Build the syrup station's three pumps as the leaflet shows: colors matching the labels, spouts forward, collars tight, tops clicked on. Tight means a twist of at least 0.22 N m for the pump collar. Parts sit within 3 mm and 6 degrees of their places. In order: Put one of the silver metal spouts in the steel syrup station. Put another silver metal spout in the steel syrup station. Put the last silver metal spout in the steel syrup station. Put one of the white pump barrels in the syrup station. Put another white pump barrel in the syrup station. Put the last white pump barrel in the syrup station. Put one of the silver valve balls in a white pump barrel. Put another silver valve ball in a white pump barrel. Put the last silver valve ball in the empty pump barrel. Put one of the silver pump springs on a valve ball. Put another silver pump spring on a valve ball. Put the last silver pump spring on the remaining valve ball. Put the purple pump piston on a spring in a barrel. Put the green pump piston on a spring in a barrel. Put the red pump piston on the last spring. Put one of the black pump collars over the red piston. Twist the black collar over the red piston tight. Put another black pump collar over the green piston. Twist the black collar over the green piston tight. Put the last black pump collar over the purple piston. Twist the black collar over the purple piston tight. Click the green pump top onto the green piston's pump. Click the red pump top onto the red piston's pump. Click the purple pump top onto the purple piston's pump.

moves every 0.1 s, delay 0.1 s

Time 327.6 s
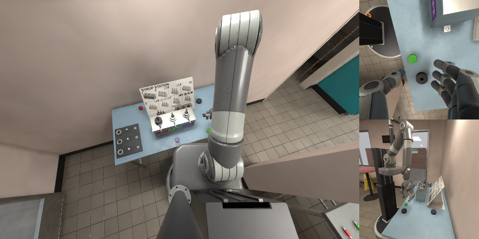C563 R566713346500600500487500599067t500454676i530544678m500544678r470544678e537549329 E500563

R537524511501480500500e541522515
R529522509501484500500e536520511
R521520506501489500500
R512516504501493499500
R505511502500496499500
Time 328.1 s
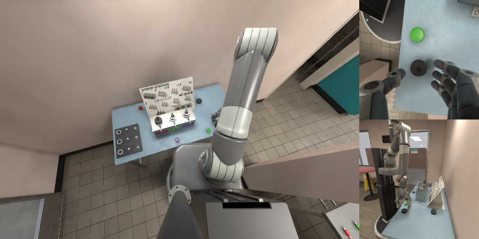C563 R582725351500600500457500590067t500454676i530544678m500544678r470544678e557560337 E500563

R501505501
hold
hold
hold
R499503500
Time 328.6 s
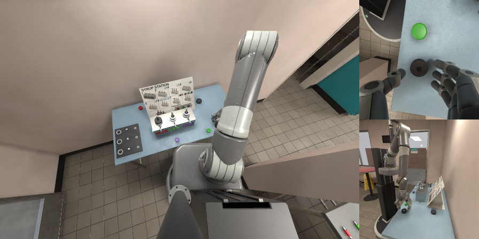C563 R583727352500600500454500589067t500454676i530544678m500544678r470544678e560563338 E500563

R499508499
R499512499
R500514500
R500511501
R500507501t500504500i500496500m500496500r500496500
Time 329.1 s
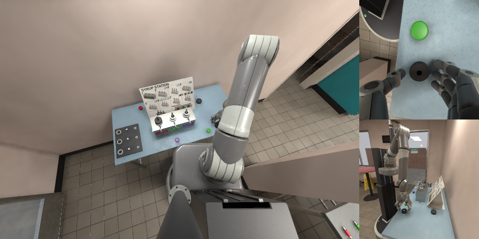C563 R583733351500600499455501589067t500454676i530544678m500544678r470544678e564567340 E500563

R500504500t500512500i500488500m500488500r500488500
R500502499m500488500
R500501500t500512500i500488500m500488500r500488500
Rt500502500i500499500m500499500r500499500
Rt500507498i500499499m500496498r500499499
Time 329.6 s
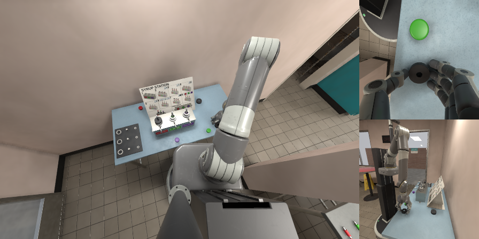C563 R583735351500600500455500589050t500463676i530532678m500536679r470532678e566569340 E500563

Rt500513496i500498498m500492497r500498498
Rt500514496i500496498m500490497r500496498
Rt500515497i500494499m500486498r500494499
Rt500512498
Rt500512497i500496500m500483497r500496500
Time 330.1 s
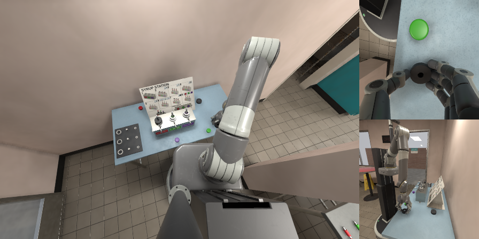C563 R583735352500600500455500589048t500468675i530528676m500539678r470528676e566569340 E500563

Ri500497500m500481496r500497500
Rt500512497i500497500m500480496r500497500
hold
Rt500513497m500479496r500497500
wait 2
R500493499
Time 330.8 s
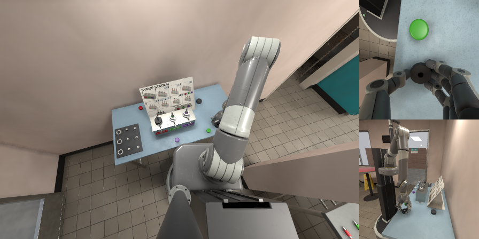C563 R583735352500600500455500589048t500467675i530524676m500538679r470525677e566569340 E500563

R498485499500498500500
R490475497500493500500
R483468495500488500500
R473466492500483500500
R466467490500479500500
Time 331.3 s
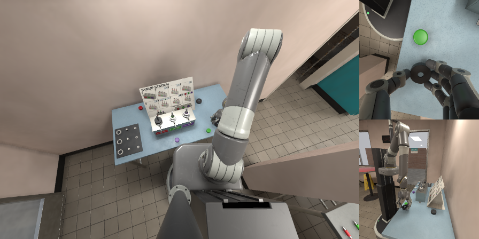C563 R579724350500600500446500584048t500467675i530524676m500538679r470524677e559559336 E500563

R467472490499479500500
R471478491499481500500e470480484
R479485494499484500500e479486487
R486490496499486500500e487491491
R490492497500487501500e491493493
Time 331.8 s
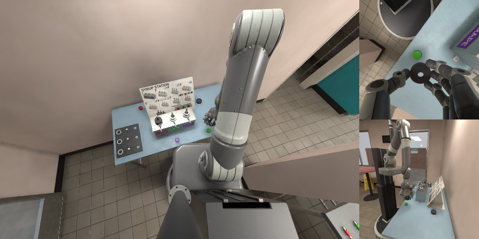C563 R563710346501600500419500558048t500467675i530524676m500538679r470524677e545545325 E500563

R488492497500486501500e492493492
R480487495500481500500
R472481494500477500500
R466477495500474500500
R464476496499472500500
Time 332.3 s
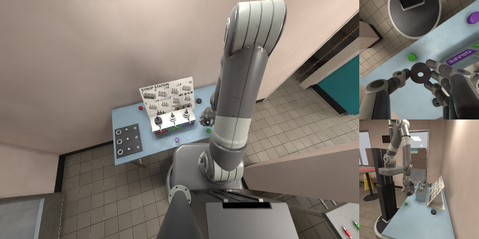C563 R553703343500600501404500528048t500467675i530524676m500538679r470524677e538539318 E500563

R463476498499471500500
R463477500500471500500
R463477502500471500500
R463477504499472500500
R462477506499472500500
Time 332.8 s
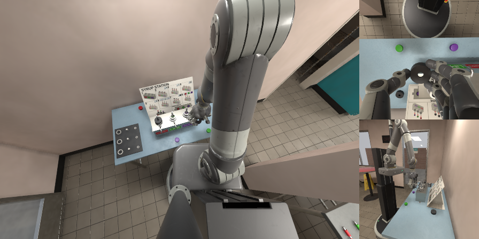C563 R532689343500600501404500472048t500467675i530524676m500538679r470524677e527530301 E500563

R462477508500472500500
R462478510500473500500e494495485
R461478512500474500500e493497489
R458478513499474501500
R458479513499476501500
